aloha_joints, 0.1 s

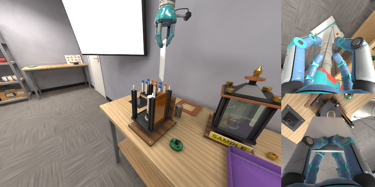R joints 92 42 -63 52 93 -106 -89, 580 -249 1193, -5 4 -100, -50 87 6, 3, tips 0 -8 122, 8 0 122, 0 9 122, -7 0 122. L joints 57 92 -26 138 -63 103 76, 268 332 1183, 0 2 -100, 98 17 0, 35, tips 0 24 123, 24 0 123, 0 -25 123, -24 0 123. Torso joints 539. Base. Head -16 24. Camera 164 -26 1167, 88 -25 -41, -28 -96 0
[1.003, 1.603, -0.455, 2.410, -1.102, 1.793, 1.328, 0.28, 0.000, 0.024, 0.123, 0.024, 0.000, 0.123, 0.000, -0.025, 0.123, -0.024, 0.000, 0.123, 1.613, 0.730, -1.096, 0.907, 1.625, -1.857, -1.553, 0.02, 0.000, -0.008, 0.122, 0.008, 0.000, 0.122, 0.000, 0.009, 0.122, -0.007, 0.000, 0.122, 0.539, 0.000, 0.000, 0.000, -0.281, 0.422]

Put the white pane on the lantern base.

[1.009, 1.597, -0.457, 2.406, -1.102, 1.798, 1.331, 0.28, 0.000, 0.023, 0.123, 0.024, 0.000, 0.123, 0.000, -0.025, 0.123, -0.024, 0.000, 0.123, 1.616, 0.737, -1.113, 0.898, 1.645, -1.850, -1.899, 0.00, 0.001, 0.017, 0.103, -0.031, 0.000, 0.074, 0.001, -0.029, 0.081, 0.031, 0.000, 0.080, 0.539, 0.000, 0.000, 0.000, -0.282, 0.422]
